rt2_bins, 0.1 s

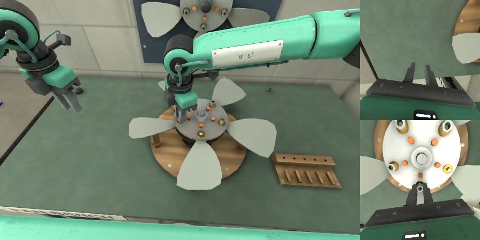R 483 21 131, 0 0 -100, -86 -50 0, 16. L 443 323 205, 0 0 -100, -29 -96 0, 26. Base. Head 3 50. Camera 132 6 533, 64 3 -77, 5 -100 0

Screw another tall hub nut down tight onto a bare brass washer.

0 128 128 128 128 128 128 255 128 128 128 128 128 128 194 128 128 128 128 128
